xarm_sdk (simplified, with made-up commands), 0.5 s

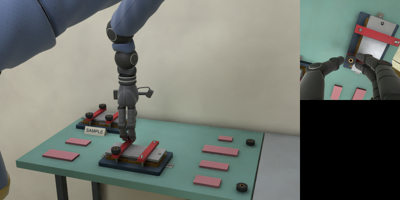R 662 64 875, 0 -1 -100, -75 -67 0, 31, tips 0 -28 176, 15 26 178, -15 26 178. Base. Camera -56 -875 1376, 62 72 -31, 75 -66 -2
arm.set_servo_cartesian([662.3, 63.9, 874.6, 179.9, -0.4, -48.2])
arm.set_gripper_position(175)
arm.move_thumb(0.0, -27.9, 176.3)
arm.move_index(15.2, 25.9, 178.1)
arm.move_middle(-15.2, 25.9, 177.7)
base.move(0.0, 0.0, 0.0)

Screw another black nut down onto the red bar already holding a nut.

arm.set_servo_cartesian([659.6, 64.1, 874.8, 179.9, -0.3, 8.6])
arm.move_thumb(0.0, -27.2, 176.2)
arm.move_index(15.2, 25.1, 177.9)
arm.move_middle(-15.2, 26.0, 177.6)
